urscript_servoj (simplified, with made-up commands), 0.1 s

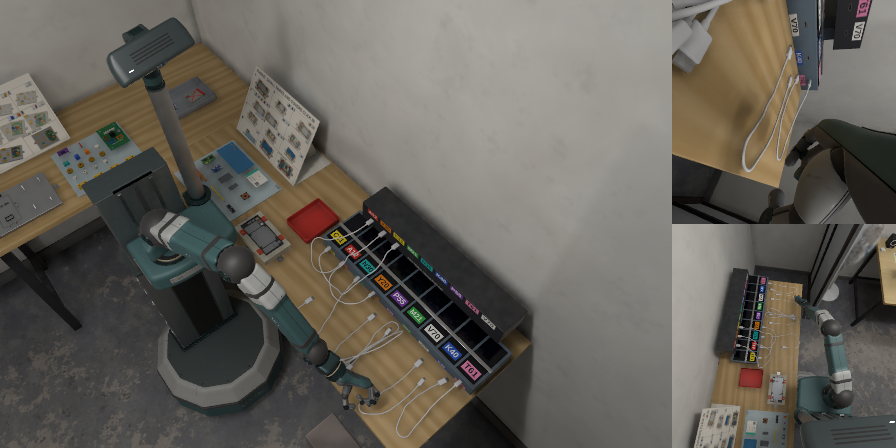R joints -16 67 78 -21 -60, 778 183 49, 62 -36 -70, 51 86 0, 20, tips 17 23 106, 17 71 108, 6 43 74. Torso joints 711. Base. Camera 1135 -138 1703, -46 34 -82, 63 78 -3
servoj([-0.2786, 1.1682, 1.3531, -0.3611, -1.0393])
rq_move(202)
set_thumb([0.017, 0.023, 0.106])
set_index([0.017, 0.071, 0.108])
set_middle([0.006, 0.043, 0.074])
set_torso([0.711])
set_base([0.000, 0.000, 0.0000])

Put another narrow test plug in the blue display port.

servoj([-0.2775, 1.1744, 1.3436, -0.3560, -1.0394])
set_thumb([0.017, 0.022, 0.107])
set_index([0.017, 0.071, 0.107])
set_middle([0.007, 0.043, 0.074])
set_base([0.004, 0.000, -0.0001])
